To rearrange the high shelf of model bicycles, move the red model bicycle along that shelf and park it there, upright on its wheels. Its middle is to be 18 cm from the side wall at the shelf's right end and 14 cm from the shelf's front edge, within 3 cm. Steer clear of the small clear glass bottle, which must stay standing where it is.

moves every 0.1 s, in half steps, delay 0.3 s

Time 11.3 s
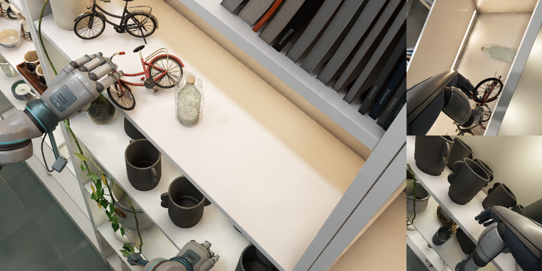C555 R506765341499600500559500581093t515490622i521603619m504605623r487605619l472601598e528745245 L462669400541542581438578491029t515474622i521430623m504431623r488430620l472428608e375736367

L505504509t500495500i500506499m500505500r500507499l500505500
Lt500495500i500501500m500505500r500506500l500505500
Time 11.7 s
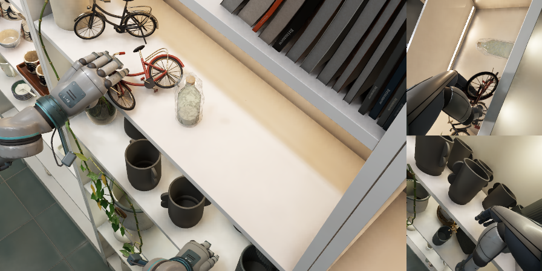C555 R506765341499600500559500581093t515490622i521603619m504605623r487605619l472601598e528745245 L464671404541541581438578491019t515469622i521435623m504436623r488436620l472432608e376737368

Lt500501500m500505500r500506500l500506500
Lt501495498i500505499m500501499r500502500
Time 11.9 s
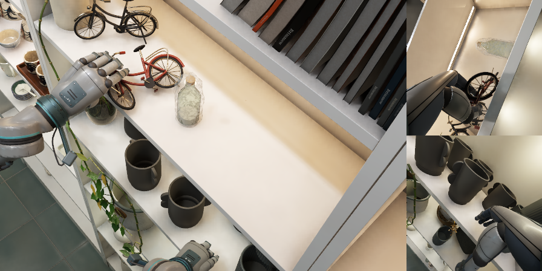C555 R506765340499600501559500581093t515490622i521603619m504605623r487605619l472601598e528745245 L465671404541541581438578491014t515466622i521435623m504440623r488441619l472436608e376738368

Lt502484493i500512497m500504497
Lt503473487i500517496m500507496
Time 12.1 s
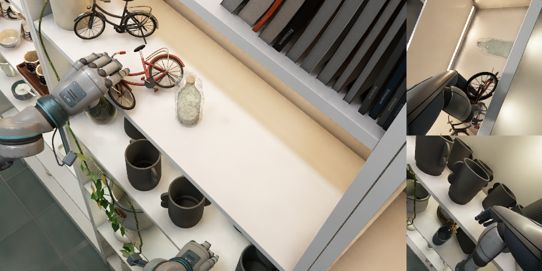C555 R506765340499600500559500581093t515490622i521603619m504605623r487605619l472601598e528745245 L465671404541541581438578491012t515465622i521434623m504441623r488443620l472439608e376738368

Lt503472486i500518495m501508496
Lt503476488i499520494m501508496
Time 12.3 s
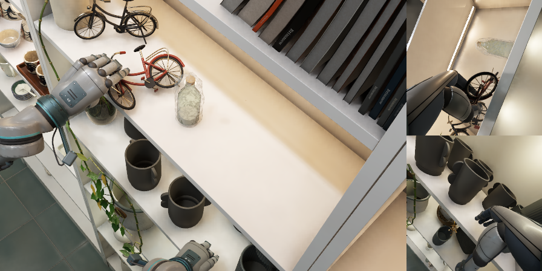C555 R506765340499600500559500581093t515490622i521603619m504605623r487605619l472601598e528745245 L465671404541541581438578491012t515465622i521435623m504442624r488446620l472442608e376738368

Lt502481490i499522493m501510495
hold
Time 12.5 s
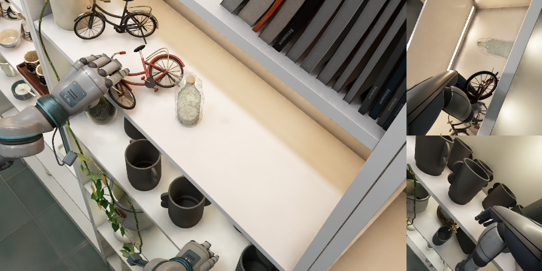C555 R506765340499600500559500581093t515490622i521603619m504605623r487605619l472601598e528745245 L465671404541541581439578492006t516459620i521435623m504442623r488445620l472443608e376738368

Lt501482491
L502504502500498504500
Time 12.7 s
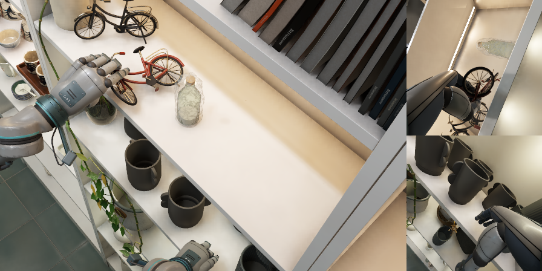C555 R506765340499600501559500581093t515490622i521603619m504605623r487605619l472601598e528745245 L465671404542541581439579492004t516457619i521434623m504442623r488445620l472443608e376738368

L504496502505498509500
L506486501513498515500
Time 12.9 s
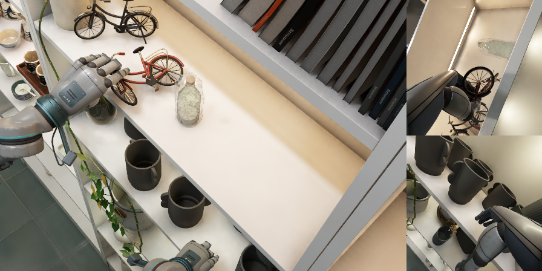C555 R506765340499600500559500581093t515490622i521603619m504605623r487605619l472601598e528745245 L465671404542540581439579492004t516457620i522435623m504442622r488445620l472443608e376738368

L506478501520498518500m500506497e522490496
L504474498524498520500t501481490i498519494m500503498
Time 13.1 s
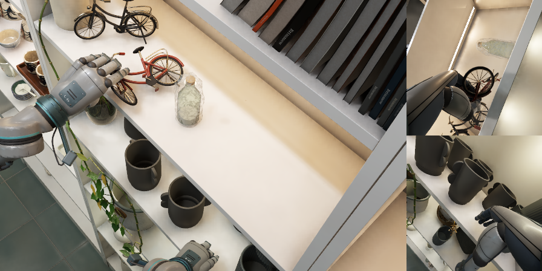C555 R506765340499600500559500581093t515490622i521603619m504605623r487605619l472601598e528745245 L465670404541540582438578493003t516457620i522435623m504443622r488445620l472443608e376738368

L506476499526498523500
L506476497528498523500
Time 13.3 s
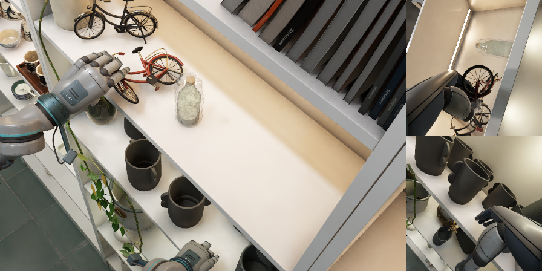C555 R506765340499600500559500581093t515490622i521603619m504605623r487605619l472601598e528745245 L465668404538537585434575497001t517458620i522438623m504447620r488445620l472443608e377737367

L506478497528498523500t499488495i501512497m500501500
L506480497528500523500t499490495
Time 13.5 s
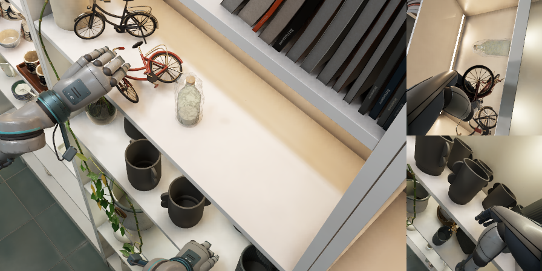C555 R506765341499600500559500581093t515490622i521603619m504605623r487605619l472601598e528744245 L466665404534530589427568505000t517458620i520439622m504447620r488445620l472443608e381735367

L507482495528500521500t498490495
L507484495526498521500e516498498
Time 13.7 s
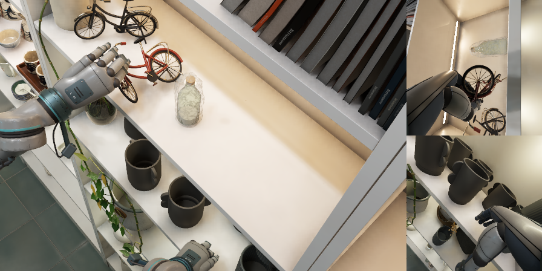C555 R506765341499600500559500581093t515490622i521603619m504605623r487605619l472601598e528744245 L466663404532525591422562510000t517458620i519439622m504446620r488445620l472443608e382734366

L509488495526498521500t499487495
L508494497526498523500t499488495i499511497
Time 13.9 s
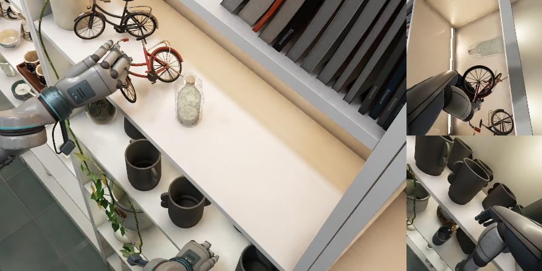C555 R506765340499600500559500581093t515490622i521603619m504605623r487605619l472601598e528744245 L467660404530518594417554516001t517459620i521439622m504446621r488445620l472443608e383733365

L508496497528498523500
L509498495526500521500t499487494
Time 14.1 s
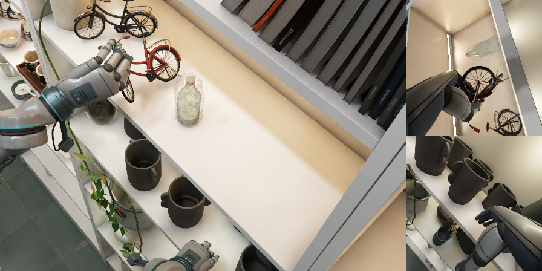C555 R506765341499600500559500581093t515490622i521603619m504605623r487605619l472601598e528744245 L468658403528509596413543522001t516459620i521440622m504446621r488445620l472443608e386733365

L509500495526500521500t499488495i500510497
L506502497526498521500
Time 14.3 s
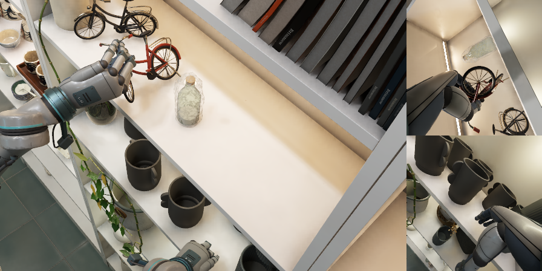C555 R506765340499600500559500581093t515490622i521603619m504605623r487605619l472601598e528744245 L469657403527503596410535524001t516459620i521440622m504446621r488445620l472443608e386733365

L508504497526498521500
L508506497526500521500e503508510
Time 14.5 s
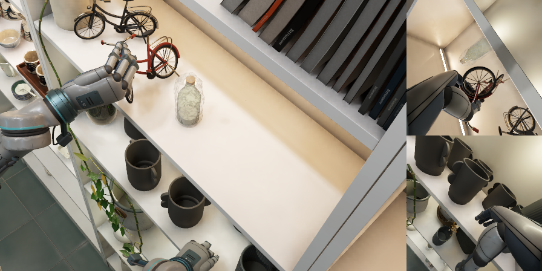C555 R506765341499600500559500581093t515490622i521603619m504605623r487605619l472601598e528744245 L470657402527493596407523528001t515459620i520440622m504446621r488445620l472443608e386733365

L506508497522500518500
L504506498517498514500
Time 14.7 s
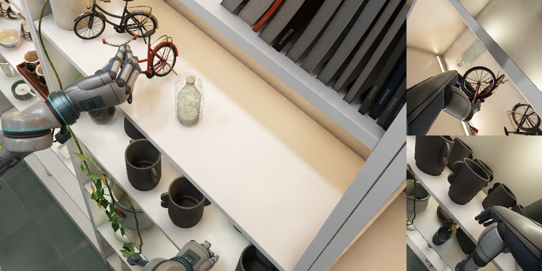C555 R506765341499600500559500581093t515490622i521603619m504605623r487605619l472601598e528744245 L471657402527487595406515529001t515459620i520440622m504446621r488445620l472443608e386733365

L502504498509498509500
hold
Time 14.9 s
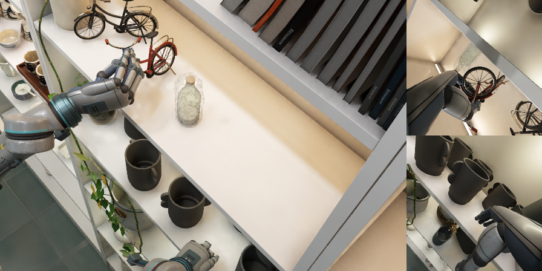C555 R506765340499600500559500581093t515490622i521603619m504605623r487605619l472601598e528745245 L472657401529480594405505530001t515459620i521440622m504446621r488445620l472443608e386734366

hold
Li500511497l500501500
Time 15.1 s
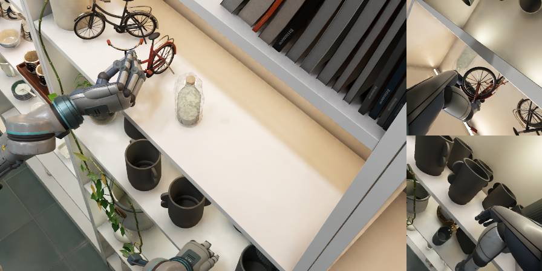C555 R506765341499600500559500581093t515490622i521603619m504605623r487605619l472601598e528745245 L472658401529476593404499530001t515459620i521440622m504446621r488445620l472443608e386735367

L498498498500502500500
L494488481504502500500
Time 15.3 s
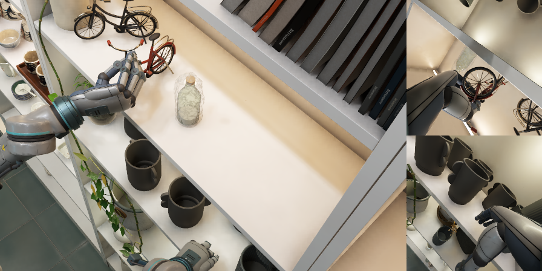C555 R506765340499600500559500581093t515490622i521603619m504605623r487605619l472601598e528745245 L472658401529476593404498529001t515459620i521440622m504446621r488445620l472443608e386735367

L488478461506502501500
L482480434510502501500t500487495i499511497m500503500r500501500l500501500
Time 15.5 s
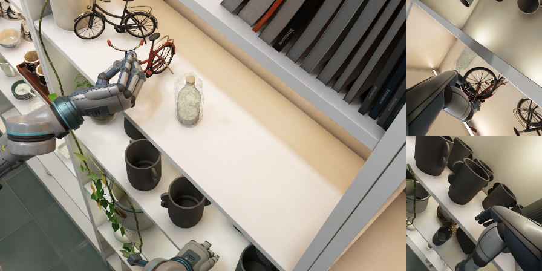C555 R506765341499600500559500581093t515490622i521603619m504605623r487605619l472601598e528745245 L472658400529476592405498530001t515459620i521440622m504446621r488445620l472444607e386735367

L476488415512502501500m500505499r500502500e475496491
L471494409510504501500t502485494i499510497m501506498r501505498e473496491
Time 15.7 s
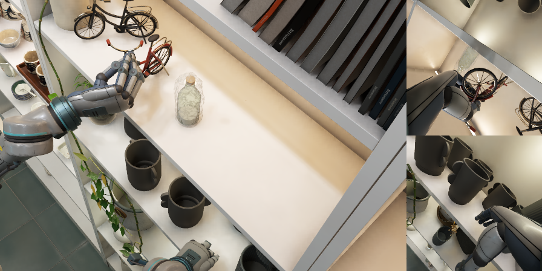C555 R506765341499600500559500581093t515490622i521603619m504605623r487605619l472601598e528745245 L471656398530474592405498530001t514459620i521441622m504445621r488445620l473444607e385734366

L469498407504506500500t503481492i500510497m501507497r501506498e473494485
L473500407500508500500t504478490i500511496e478490480
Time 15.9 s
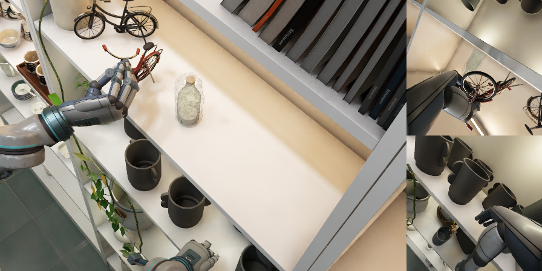C555 R506765340499600500559500581093t515490622i521603619m504605623r487605619l472601598e528744245 L468654387531470590405495531000t513459620i521444621m504445622r487445620l473444607e382733364

L483500406500510500500t504477489i499512496m500507496e484488478
L501498406500514500500t503476488i499514495m500510496l500502500e496486478
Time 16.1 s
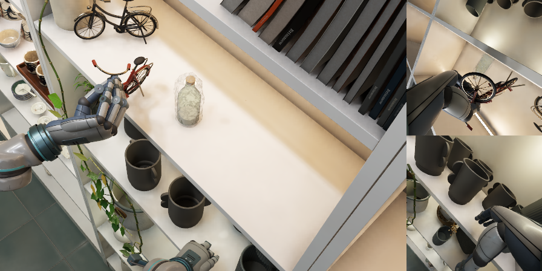C555 R506765340499600500559500581093t515490622i521603619m504605623r487605619l472601598e528744245 L466654379533468589406495533000t514459621i521444621m504445622r488446620l473445607e380733364

L523498412500518500500e512486479
L555500433500520500500e531486487
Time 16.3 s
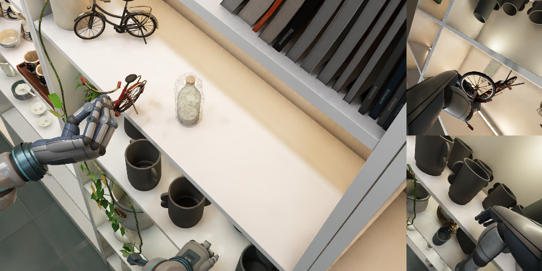C555 R506765341499600500559500581093t515490622i521603619m504605623r487605619l472601598e528744245 L463654366536468587407495537000t515459621i521443622m504445622r488447619l473445607e377731360

L578500459500520500500e545488492
L594502485500518500500e555492495
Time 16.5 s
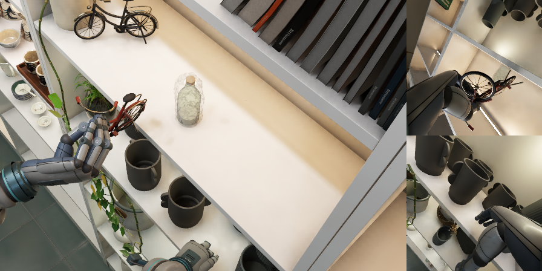C555 R506765340499600500559500581093t515490622i521603619m504605623r487605619l472601598e528744245 L464654358540467585409495541000t515459621i522443622m503446622r488447619l473446607e377730359

L598502502500514500500e562498498
L597502512500510500500
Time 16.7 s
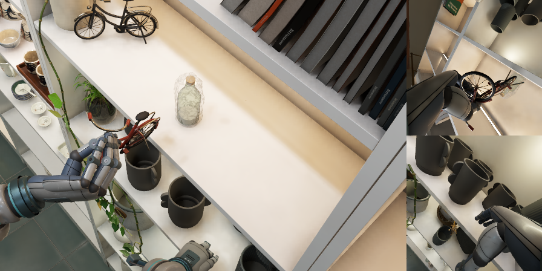C555 R506765340499600501559500581093t515490622i521603619m504605623r487605619l472601598e528744245 L471654352547468582412495548000t514459621i523444622m503446623r488448619l473446607e380728357

L595500515502508500500
L597500520502508498500
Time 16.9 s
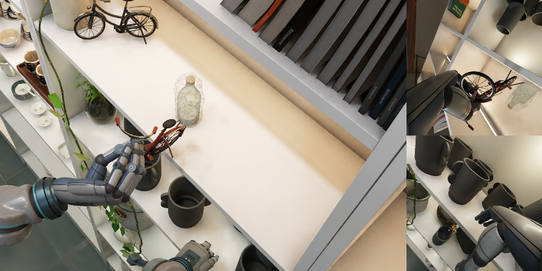C555 R506765341499600500559500581093t515490622i521603619m504605623r487605619l472601598e528744245 L485654351553468579416495554000t514459621i523444622m503446623r488448619l473447607e390727356

L594502523500506498500
L594504527500504500500e578510480
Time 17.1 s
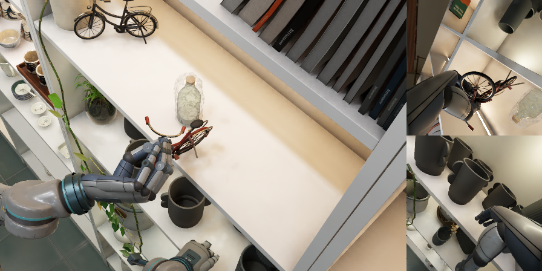C555 R506765341499600500559500581093t515490622i521603619m504605623r487605619l472601598e528744245 L493654352555469578417495556000t514459621i523444621m503446623r488448619l473447607e394727356

L592504527502504500500t504476488m502510495e581514474
L582512524502504498500e567516476
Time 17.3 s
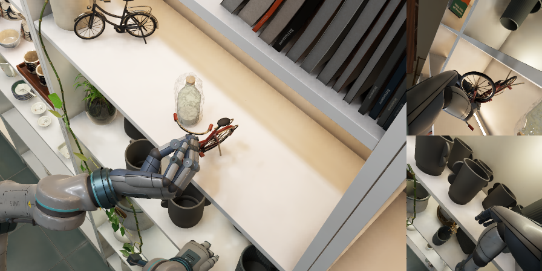C555 R506765340499600500559500581093t515490622i521603619m504605623r487605619l472601598e528744245 L506654355557468576419495559000t514459621i523444621m503446623r488448619l473447607e405727352

L568522519500504498500
L549526515
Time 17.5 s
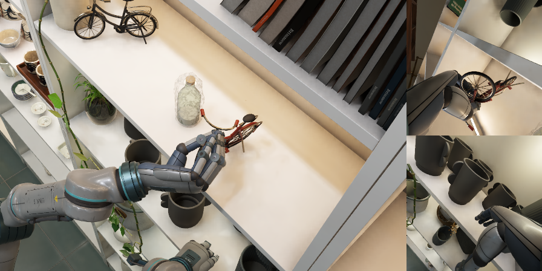C555 R506765341499600500559500581093t515490622i521603619m504605623r487605619l472601598e528744245 L514654357558469575420494559000t514459621i523444622m503446623r488448619l473447607e410728351

L531524511500502502500
L518516506500502502500t504475488m499507496
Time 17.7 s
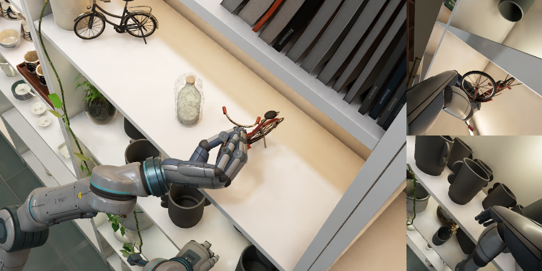C555 R506765340499600500559500581093t515490622i521603619m504605623r487605619l472601598e528744245 L522655359559467574421495561000t515459621i523444621m505447623r488448619l473447607e418730348

hold
hold
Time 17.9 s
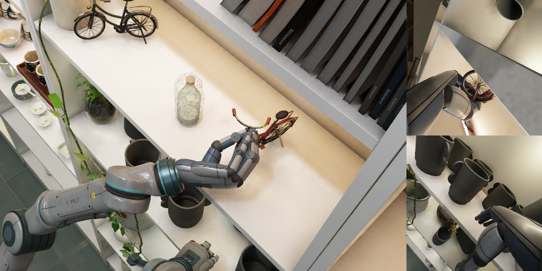C555 R506765340499600500559500581093t515490622i521603619m504605623r487605619l472601598e528744245 L527658361559467574421495561000t515460621i522444622m505448622r488449618l473447607e422732347

hold
L506500499496500498500
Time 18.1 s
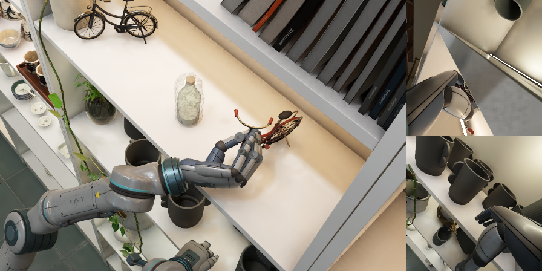C555 R506765341499600500559500581093t515490622i521603619m504605623r487605619l472601598e528744245 L528658361559467573421495561000t516460621i522444622m504449622r488450618l473447607e422732347

L512496497491498493500t504474487
L515500493489498493500
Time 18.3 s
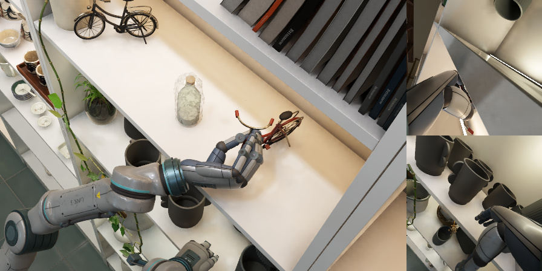C555 R506765340499600500559500581093t515490622i521603619m504605623r487605619l472601598e528744245 L528659361559467573421495561000t516460621i522444622m504449622r488450618l473447607e422732347

L515502491491498493500
hold
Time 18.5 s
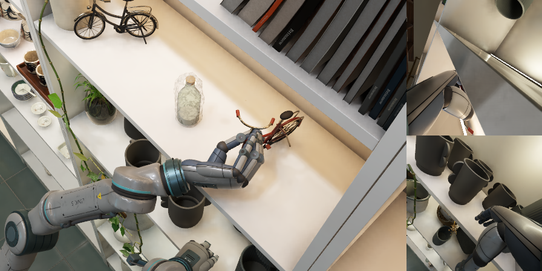C555 R506765341499600500559500581093t515490622i521603619m504605623r487605619l472601598e528744245 L529658361558467574421498561000t516460621i522444622m504449622r488449619l473447607e423732347

hold
L498500502
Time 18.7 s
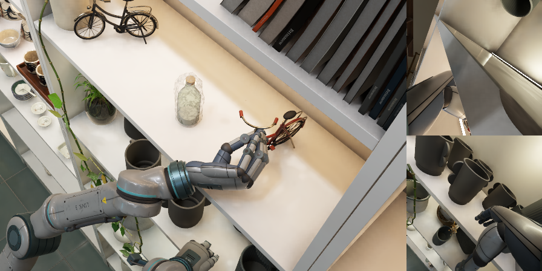C555 R506765341499600500559500581093t515490622i521603619m504605623r487605619l472601598e528744245 L531658360556469576420503560000t516460621i522444622m504448622r488449619l473447607e424732344

hold
hold
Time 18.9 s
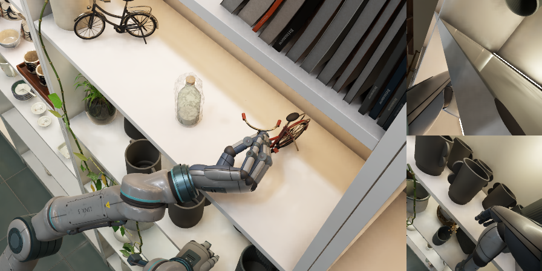C555 R506765340499600500559500581093t515490622i521603619m504605623r487605619l472601598e528744245 L531658360556469577420504560000t516460621i522444622m504448622r488449619l473447607e424732344

hold
L500502500
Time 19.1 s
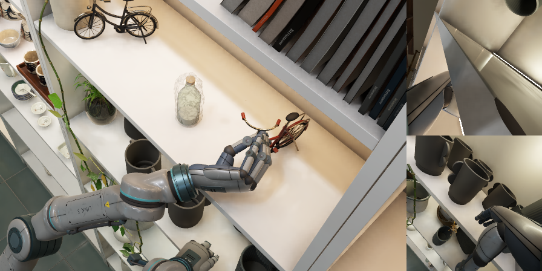C555 R506765341499600500559500581093t515490622i521603619m504605623r487605619l472601598e528744245 L531658360556469577420504560000t516460621i522444622m504448622r488449619l473447607e424732344

L500506500
L500510500
L500512500
L502500500
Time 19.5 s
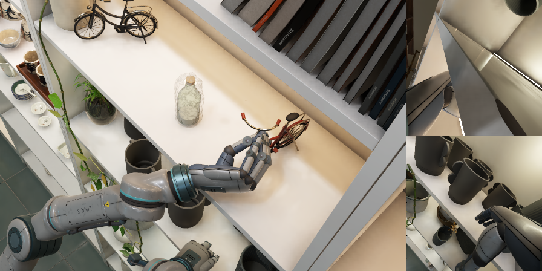C555 R506765340499600500559500581093t515490622i521603619m504605623r487605619l472601598e528744245 L531658360556469577420504560000t516460621i522444622m504448622r488449619l473447607e424732344

hold
Lt503474487i497515494m501507496
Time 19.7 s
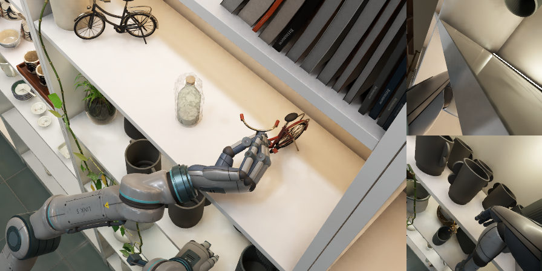C555 R506765340499600500559500581093t515490622i521603619m504605623r487605619l472601598e528744245 L531659360556468577420504560000t516460621i522443622m504448622r488450618l473447607e423732346

hold
hold
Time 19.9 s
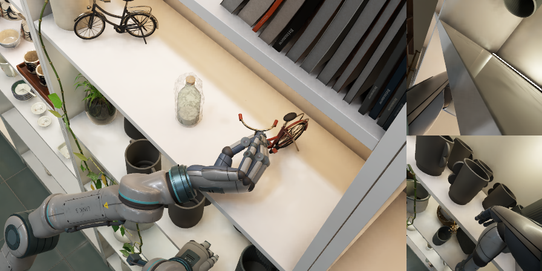C555 R506765341499600500559500581093t515490622i521603619m504605623r487605619l472601598e528744245 L531659360556469577420504560000t516459621i522443622m504448622r488450618l473447607e423732345

Li501514495
Lt502479490i501512496m500506497
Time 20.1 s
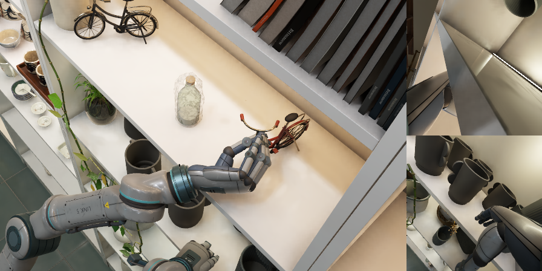C555 R506765340499600500559500581093t515490622i521603619m504605623r487605619l472601598e528745245 L531659360556469577420504560000t516459621i522443622m504448622r488450618l473447607e424732345

Lt501491497i500505499m500503499
Lt500501500i499500500m500499500r500499500l500499500
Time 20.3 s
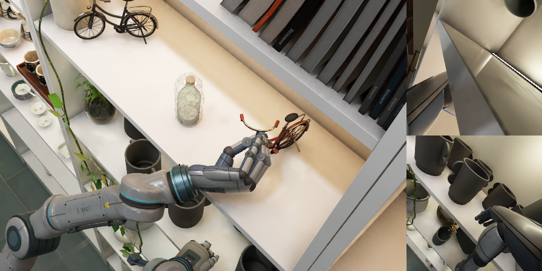C555 R506765341499600500559500581093t515490622i521603619m504605623r487605619l472601598e528744245 L531659360556469577420504560000t516459621i518443621m504448622r488450618l473447607e424732345

Lt500503500i499498500m500497500r500497500l500497501
Lt500504500i499494501m500495500r500495500l500495501
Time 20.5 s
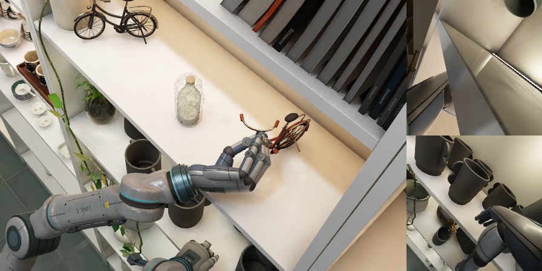C555 R506765341499600500559500581093t515490622i521603619m504605623r487605619l472601598e528744245 L531659360556469577420504560000t516459621i520443622m504448622r488450618l473447607e424732345

Lt499516499i500484501m500483500r500481501l501487501
Lt499519500i501480501m500481501r500482501l500481500
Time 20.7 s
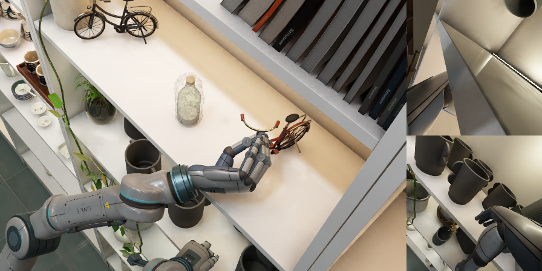C555 R506765341499600500559500581093t515490622i521603619m504605623r487605619l472601598e528744245 L531659360556469577420504560000t516460622i519442622m504448622r488449618l473446607e424732345

Lt499515500i502487500m500485500r500487500
Lt500507500i502497499m500492500r499491500l499489499
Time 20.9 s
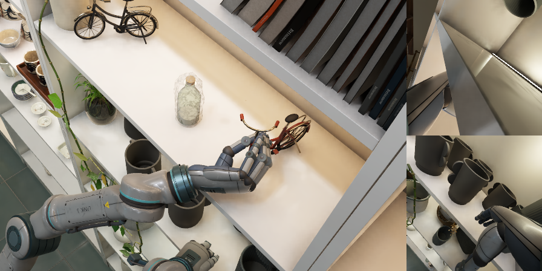C555 R506765341499600500559500581093t515490622i521603619m504605623r487605619l472601598e528744245 L531659360556469577420504560005t516462622i518440622m504445622r488447618l473444607e424732345

Li502503499m500497500
hold
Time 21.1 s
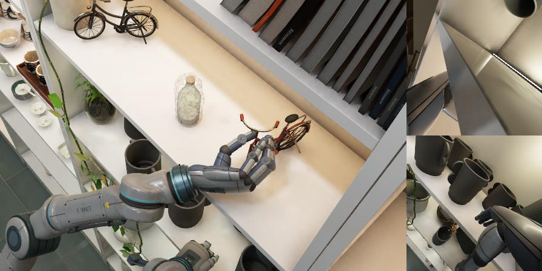C555 R506765341499600500559500581093t515490622i521603619m504605623r487605619l472601598e528744245 L531659360556469577420504560028t515473622i518428624m504433623r488434619l473434608e424732345

Li501501500
Lt500503500i500496500m500496500r500496500l500496499
